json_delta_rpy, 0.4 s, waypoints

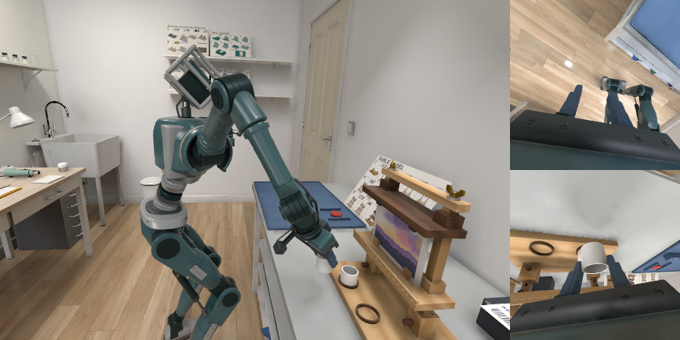R 251 -622 110, 57 5 -82, -8 100 0, 43. L 329 333 166, -1 0 -100, 0 -100 0, 46. Base. Camera -189 -1058 514, 43 86 -28, 90 -44 3

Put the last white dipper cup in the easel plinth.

{"right": {"position": {"x": 14.2, "y": -76.0, "z": -17.6}, "rotation": {"roll": -0.3, "pitch": -0.3, "yaw": -0.4}, "grip": 0.30}, "left": {"position": {"x": 0.3, "y": -0.5, "z": 0.9}}, "base": {"forward": 0.1, "left": 0.3, "turn_left": 0.0}}
